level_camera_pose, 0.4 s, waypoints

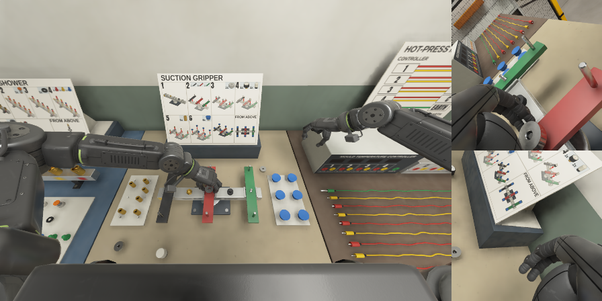R 327 428 381, 0 100 0, -64 0 76, 40, tips 13 13 105, 20 65 106, 5 65 105, -9 34 55, -18 33 50. L -64 531 231, -2 100 1, -100 -2 8, 30, tips 14 -20 105, 20 -62 105, 5 -62 105, -8 -34 50, -18 -33 44. Base. Head 0 52. Camera 649, 0 79 61, 100 0 0
R582607345500600500436500576040t500500500i500500500m500500500r500500500l500500500 L484633308498600501400498508030t500500500i500500500m500500500r500500500l500500500 B500500500 E500500

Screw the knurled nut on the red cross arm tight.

L485633307500600500434500424024t498498500i500505500m501504500r499500506l500500506 E501499
